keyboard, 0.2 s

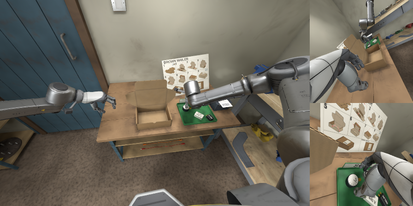R 237 588 573, 0 100 -1, 52 1 86, 65, tips 12 11 134, 26 91 135, 7 92 135, -11 43 71. L -266 496 433, 23 97 12, -86 26 -45, 46, tips 14 -20 134, 26 -82 135, 7 -82 135, -11 -43 72. Base. Head -9 46. Camera 672, 0 72 69, 100 0 0

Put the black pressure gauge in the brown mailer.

R> f30 w4 e4
